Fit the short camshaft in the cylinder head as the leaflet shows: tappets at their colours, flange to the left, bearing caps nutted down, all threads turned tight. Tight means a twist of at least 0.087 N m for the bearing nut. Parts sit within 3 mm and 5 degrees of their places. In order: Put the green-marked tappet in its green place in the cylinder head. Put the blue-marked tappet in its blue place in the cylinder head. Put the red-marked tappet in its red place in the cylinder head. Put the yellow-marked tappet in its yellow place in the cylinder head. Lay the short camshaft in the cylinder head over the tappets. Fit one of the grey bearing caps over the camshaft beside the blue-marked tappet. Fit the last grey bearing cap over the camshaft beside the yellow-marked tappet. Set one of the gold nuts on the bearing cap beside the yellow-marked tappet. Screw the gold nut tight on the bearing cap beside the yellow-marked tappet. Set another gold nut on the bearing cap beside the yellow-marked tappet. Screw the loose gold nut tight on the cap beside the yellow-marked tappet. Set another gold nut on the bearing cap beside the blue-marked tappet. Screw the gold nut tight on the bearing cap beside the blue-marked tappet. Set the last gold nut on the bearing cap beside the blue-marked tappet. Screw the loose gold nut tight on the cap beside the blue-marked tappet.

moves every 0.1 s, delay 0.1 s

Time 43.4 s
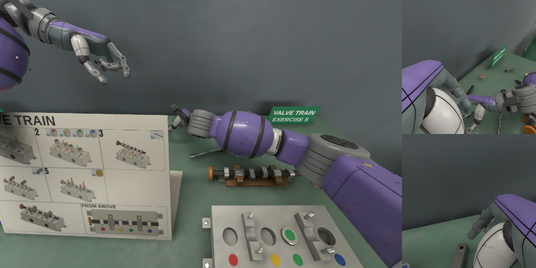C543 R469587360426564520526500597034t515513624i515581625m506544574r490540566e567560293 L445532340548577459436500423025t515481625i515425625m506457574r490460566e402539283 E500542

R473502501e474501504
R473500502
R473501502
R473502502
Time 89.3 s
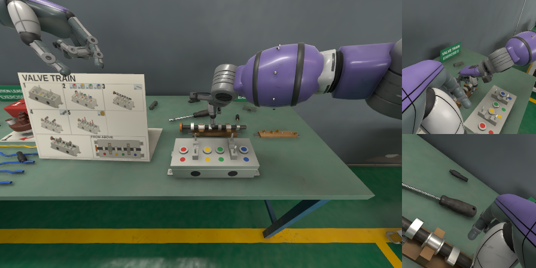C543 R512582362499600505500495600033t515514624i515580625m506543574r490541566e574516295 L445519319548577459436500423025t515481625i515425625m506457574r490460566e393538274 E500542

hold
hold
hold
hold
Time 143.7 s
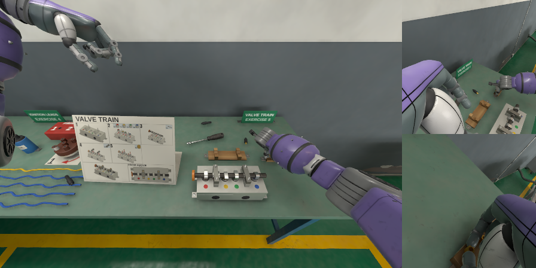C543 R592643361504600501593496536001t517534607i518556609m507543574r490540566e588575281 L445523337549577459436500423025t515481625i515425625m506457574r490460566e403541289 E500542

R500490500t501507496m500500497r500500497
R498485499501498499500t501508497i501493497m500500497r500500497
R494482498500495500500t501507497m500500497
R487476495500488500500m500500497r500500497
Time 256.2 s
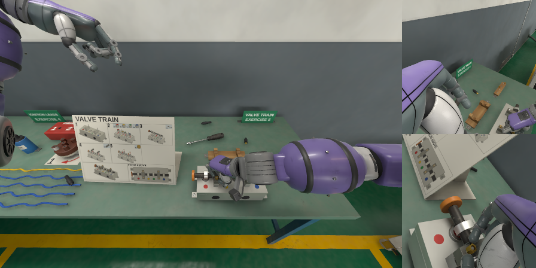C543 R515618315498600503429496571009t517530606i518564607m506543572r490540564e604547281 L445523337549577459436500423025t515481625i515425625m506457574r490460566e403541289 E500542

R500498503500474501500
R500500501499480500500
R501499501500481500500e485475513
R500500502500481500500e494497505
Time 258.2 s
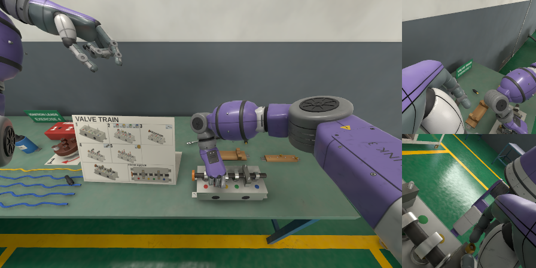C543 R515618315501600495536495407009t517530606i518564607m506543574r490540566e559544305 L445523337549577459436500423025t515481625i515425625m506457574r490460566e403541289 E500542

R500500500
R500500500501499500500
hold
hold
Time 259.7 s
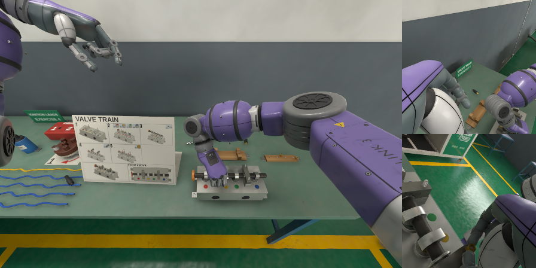C543 R515618314502600496549496413001t517535606i519557608m506544574r490540565e556542305 L445523337549577459436500423025t515481625i515425625m506457574r490460566e403541289 E500542

R500500501500507500500t501508497i502491496m500500497r500500497
R499500501500517500500i502491496m500500497r500500497
R499500501500529500500m500500497
R500500502500539500500m500500497r500500497e524504495
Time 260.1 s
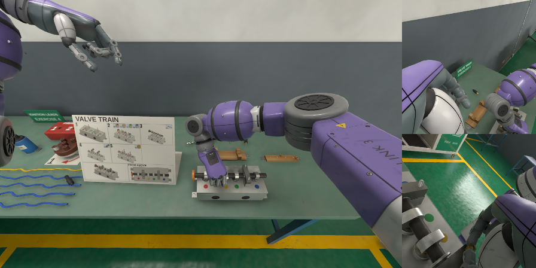C543 R515618314502600496540496408000t518536605i520556608m506544570r490540561e558543305 L445523337549577459436500423025t515481625i515425625m506457574r490460566e403541289 E500542

R500500502500545500500m500500497
R500500502500548501500e538501490
R500500502500551501500m500500497r500501498
R501500502500552500500
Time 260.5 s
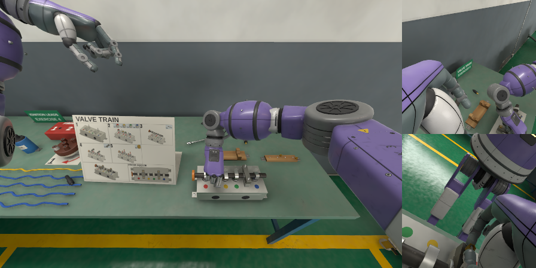C543 R514618315500600496482496402000t517536606i520556608m506544566r490540558e570545302 L445523337549577459436500423025t515481625i515425625m506457574r490460566e403541289 E500542

R501500502500552500500e546498481
R501500502500551501500m500501499r500501499
R501500501500551501500e542490477
R502500501500550501500
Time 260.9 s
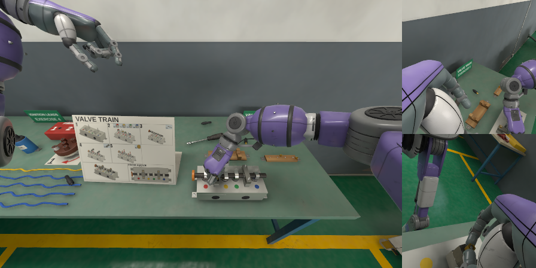C543 R515618316497600497421496439000t518536606i520556608m506544564r490542557e588544295 L445523337549577459436500423025t515481625i515425625m506457574r490460566e403541289 E500542

R501500501500544501500
R501500501500536501500e516480489
R501500501501530500500
R501500501501527500500
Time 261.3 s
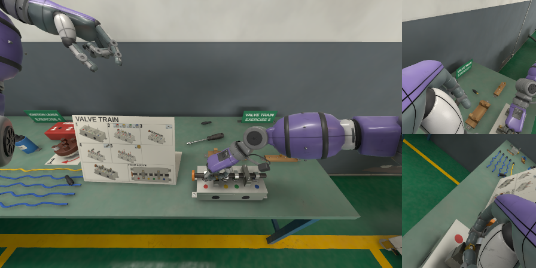C543 R515618316496600500400496496000t518536606i520556608m506545563r490542556e598538288 L445523337549577459436500423025t515481625i515425625m506457574r490460566e403541289 E500542

R501500500500525500500e500481500
R500500498499522501500e509505493
R500500499499521500500
R501500500500521500500
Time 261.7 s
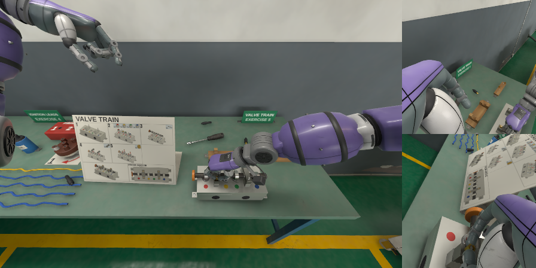C543 R515618316496600502405495530000t517536606i520555608m506545563r490542556e600532287 L445523337549577459436500423025t515481625i515425625m506457574r490460566e403541289 E500542

R501500500500525500500
R501501499500536499500
R501501499500546499500
R501500500501551500500
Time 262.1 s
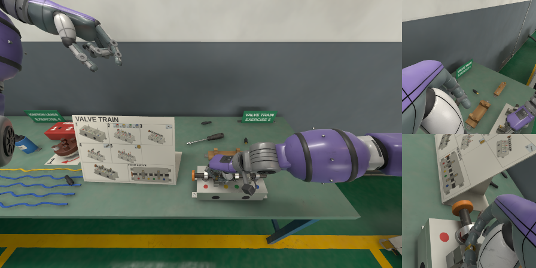C543 R515618316497600502422496563000t517536606i520555608m506545563r490542556e604545281 L445523337549577459436500423025t515481625i515425625m506457574r490460566e403541289 E500542

R501500499501551500500e476534510
R501500499501551500500
R500500499501551499500e457526522
R500500499500550499500
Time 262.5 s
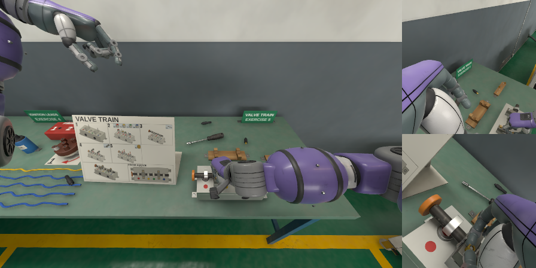C543 R516618316499600504481495598000t517536606i520555608m506545563r490542556e597559284 L445523337549577459436500423025t515481625i515425625m506457574r490460566e403541289 E500542

R500500499500544499500e456521517
R499500498500535499500t503509496r500501499
R499500499500523498500
R500500499499512499500
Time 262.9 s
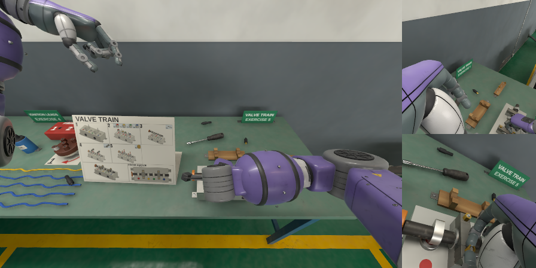C543 R516618315501600505541495591000t517535606i520555608m506545563r490542556e581568290 L445523337549577459436500423025t515481625i515425625m506457574r490460566e403541289 E500542

R500500499499504499500
hold
R499500500
Rt501505498i500495497
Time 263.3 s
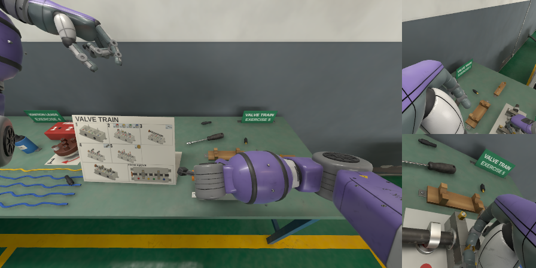C543 R516618315502600504551495586000t518535606i520555608m506545563r490543555e577570290 L445523337549577459436500423025t515481625i515425625m506457574r490460566e403541289 E500542

R499500500500497500500t500501500i500499500
R499500500500493500500t500499500i500501500
R500500500500486500500t500498500i500501500
R500500501500477500500t500498500i500502499
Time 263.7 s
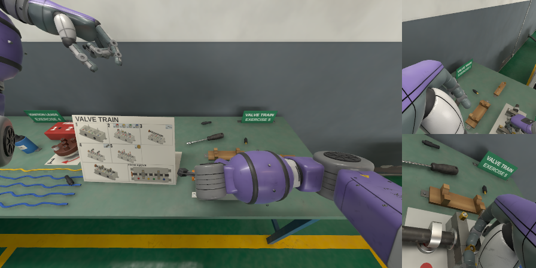C543 R516618315502600504547495588001t518535606i520556609m506545563r490543555e578570290 L445523337549577459436500423025t515481625i515425625m506457574r490460566e403541289 E500542

R501500501500466500500t500497501i500502499e532477493
R501499501500457500500t500494501i499507499m500499503r500499503
R500499501500453500500t500496500m500500506r500499505
R500500501499450500500t500499499m500500506r500499505e541470481
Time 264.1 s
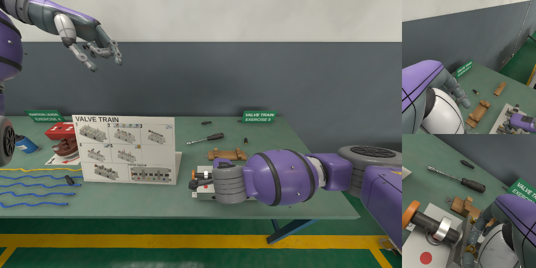C543 R516618316501600505505495600006t518531607i519560608m506544564r490543556e590562288 L445523337549577459436500423025t515481625i515425625m506457574r490460566e403541289 E500542

R500500501499450501500i499501500m500500506r500499505
R500500501499449501500m500499505r500499505e525466488
R499500500499450501500r500499505
R499499501500454501500m500500502r500499503e500457508
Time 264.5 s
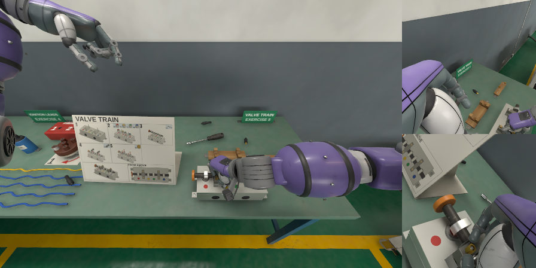C543 R516618315498600503439496580009t518530606i518564607m506544572r490541563e603550281 L445523337549577459436500423025t515481625i515425625m506457574r490460566e403541289 E500542

R499498502500466502500m500500501
R499499502500476501500
R500500501499480500500e484471515
R501500502500481500500e487481511
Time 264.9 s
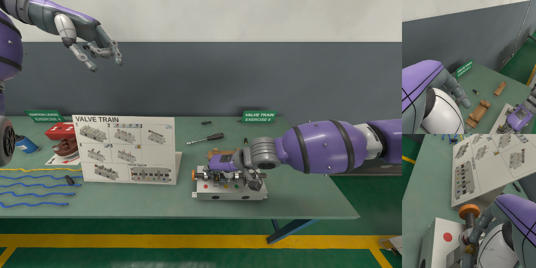C543 R515618316496600502408495539009t518530606i518564607m506543574r490540566e601535285 L445523337549577459436500423025t515481625i515425625m506457574r490460566e403541289 E500542

R500500503500479500500e496504503
R499500501500475500500e504529497
R499500498499469500500
R500500498500466500500
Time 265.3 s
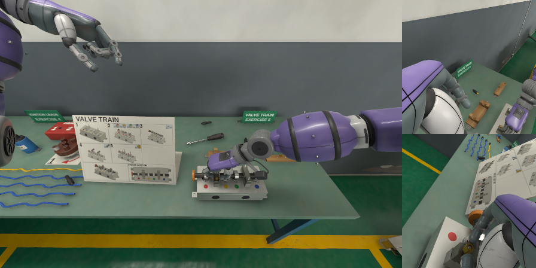C543 R515618317496600501401496515009t518530606i518564607m506543574r490540566e599535288 L445523337549577459436500423025t515481625i515425625m506457574r490460566e403541289 E500542

R498498500500459501500
R498500499500453500500
R498501499500450500500e462511522
R499500499500450500500
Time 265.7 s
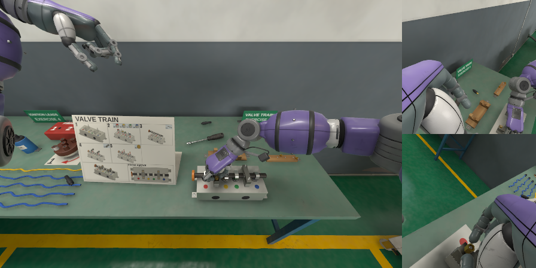C543 R515617316496600498411495455009t518530606i518564607m506543574r490540566e593545291 L445523337548577459436500423025t515481625i515425625m506457574r490460566e403541289 E500542

R499500499500450500500e456501522
R500501498500450499500
R500501499501449499500
R500500500501449499500e456493513
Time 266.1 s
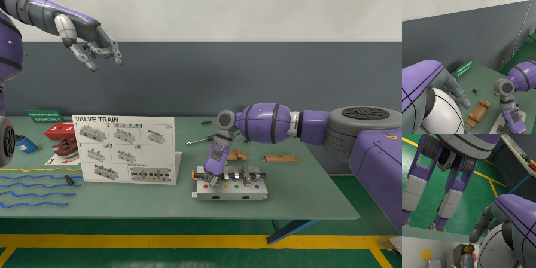C543 R514617315497600495461495408009t518530606i518564607m506543574r490540566e576546300 L445523337548577459436500423025t515481625i515425625m506457574r490460566e403541289 E500542

R501501499501452499500e460489510
R501500500501455499500
R501501500500464499500
R501501500500475499500e484495503
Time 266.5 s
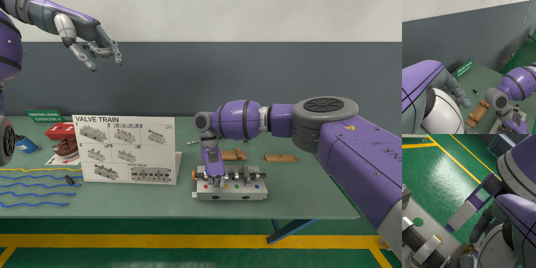C543 R515618315501600495527495404009t518530606i518564607m506543574r490540566e560544304 L445523337549577459436500423025t515481625i515425625m506457574r490460566e403541289 E500542

R501500500501486500500
R500500500
hold
hold
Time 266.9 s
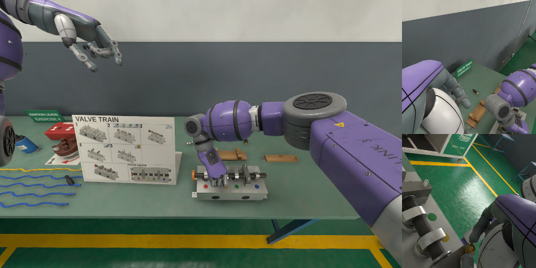C543 R515618315502600496550496413009t518530606i518564607m506543574r490540566e556543305 L445523337549577459436500423025t515481625i515425625m506457574r490460566e403541289 E500542

Rt500503500i500497500
Rt499505500i500496500
Ri500496500
Rt500503500i501495500
Ri500495500
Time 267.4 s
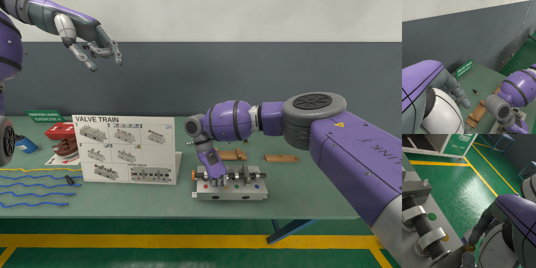C543 R515618315502600496549496413003t517534606i518561607m506543574r490540566e556543305 L445523337549577459436500423025t515481625i515425625m506457574r490460566e403541289 E500542

Rt500501500i500495500
Rt500502500i500501500
Rt500500499i500498499
Rt501503498i501495497m500500498r500500498
Rt501506496i502491495m500500497r500500497
R500500500500502500500t501507496i502491495m500500497
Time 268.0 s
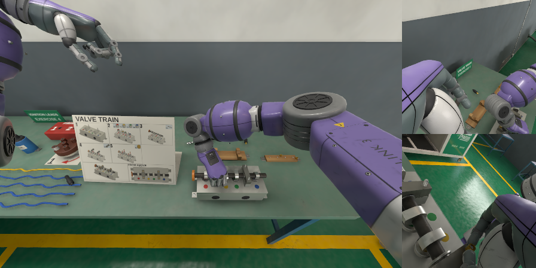C543 R515618315502600496549496413000t517535606i518558608m506543573r490540565e556543305 L445523337549577459436500423025t515481625i515425625m506457574r490460566e403541289 E500542

R500500501500510500500t501508496i502490495m500500497r500500497
R500500501500520500500m500500497r500500497
R500500501500532500500t501505498i501494497m500500497
R500500501499541500500i501493497m500500497r500500497e526504495
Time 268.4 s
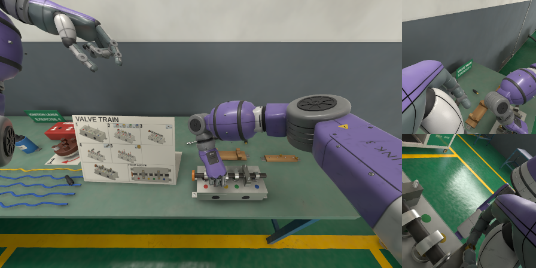C543 R515618315501600496532496405000t518536605i519556608m507543569r490540561e558544305 L445523337549577459436500423025t515481625i515425625m506457574r490460566e403541289 E500542

R500500502499548500500t501506497i501492496m500500497
R500500502500551500500t501508496i501491495m500500497r500501497e540501489
R500500502500551500500m500500497
R501499502500550500500m500501498e545498483
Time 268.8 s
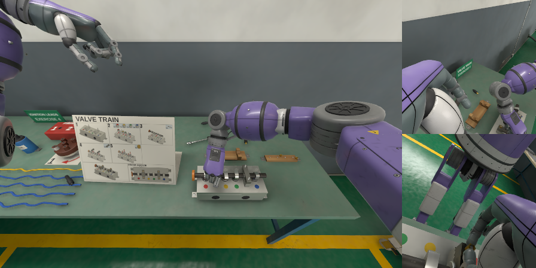C543 R514618315499600496475496403000t518536605i520556608m507543565r490541558e571545302 L445523337549577459436500423025t515481625i515425625m506457574r490460566e403541289 E500542

R501500502500550501500r500501499
R501500501500551501500e544493478
R502500501500552501500
R502499501500549500500m500501499r500501499
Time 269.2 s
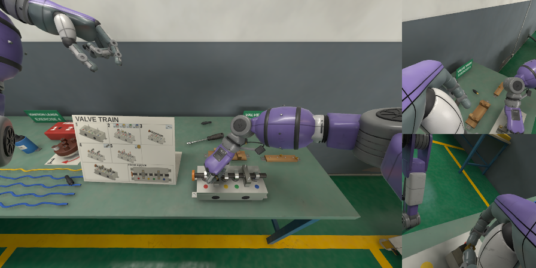C543 R515618316497600498413496450000t518536605i519556607m507544563r490542556e589544294 L445523337549577459436500423025t515481625i515425625m506457574r490460566e403541289 E500542

R501499501500542500500e523482485
R501500501501533500500
R501500501501529500500
R501500500500527501500
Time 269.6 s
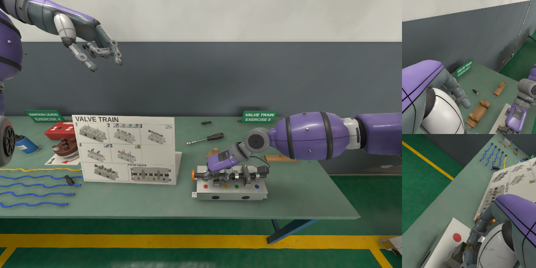C543 R515618316496600500400496504000t518536605i519556607m507545563r490543556e598537288 L445523337549577459436500423025t515481625i515425625m506457574r490460566e403541289 E500542

R501500499500523501500e501486498
R500500499499521500500
R500500499499521500500
R500500499500522500500
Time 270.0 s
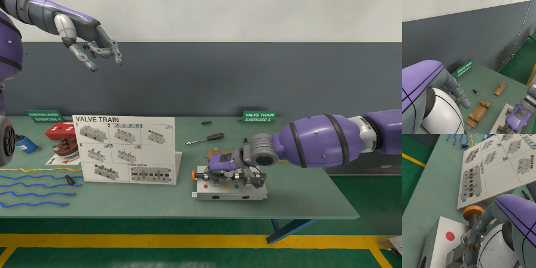C543 R515618316496600501407496536000t517536605i519555607m507545563r490543556e599532287 L445523337549577459436500423025t515481625i515425625m506457574r490460566e403541289 E500542

R501500499500530500500
R501500499500541499500e506539489
R501500500501549500500
R501500500501551500500e483534507
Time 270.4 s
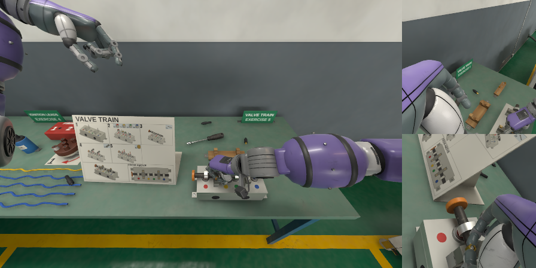C543 R516618316498600502433497574000t517536605i519556607m507545563r490543556e604546281 L445523337549577459436500423025t515481625i515425625m506457574r490460566e403541289 E500542

R501499499501552500500
R500499499501551499500
R500499499501549499500e457529519
R500499499500548499500
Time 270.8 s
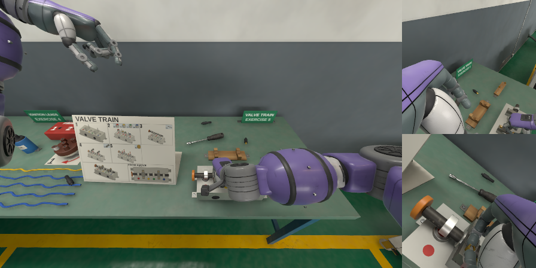C543 R516618315499600505498495600000t517536605i519555608m507545563r490543556e595559285 L445523337548577459436500423025t515481625i515425625m506457574r490460566e403541289 E500542

R499499499500540499500
R499499499500531499500
R500499499500519499500e480509505
R500499499499509499500
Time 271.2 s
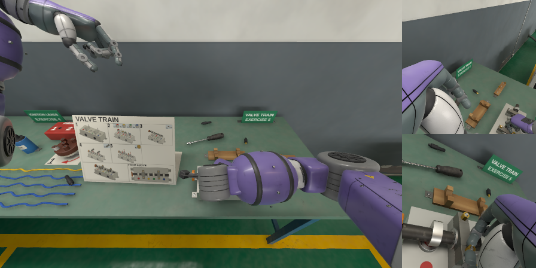C543 R516618315501600505547495588000t517536606i519555608m507545563r490543556e580569290 L445523337548577459436500423025t515481625i515425625m506457574r490460566e403541289 E500542

Rt503508496i501493495
Rt502505498i500495497
Rt502503499i500497498
hold
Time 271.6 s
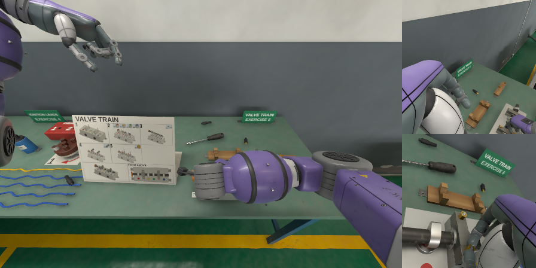C543 R516618315502600504551495586000t518536606i519556608m507545563r490543556e577570291 L445523337549577459436500423025t515481625i515425625m506457574r490460566e403541289 E500542

Rm500500501r500500501
R499499500
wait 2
R499499500500498500500t501502499i501497498
R499499500500495500500t500501500i500499500
R500499501500488500500t500499500i500501500
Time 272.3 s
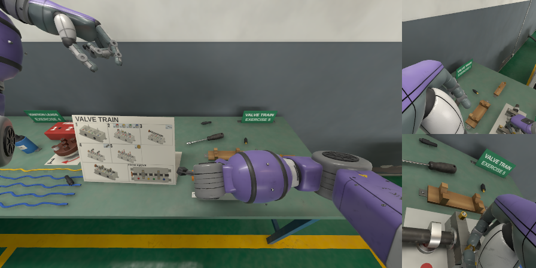C543 R516618315502600504550496586001t518535606i518557608m507545563r490543557e577570291 L445523337549577459436500423025t515481625i515425625m506457574r490460566e403541289 E500542

R500499501500480500500t500498500i500502500
R501500501500469500500t500497500i500502499
R501500501500460500500t500497501i499503500e538474490
R501500501500453500500t500495500i499506500m500499502r500499502
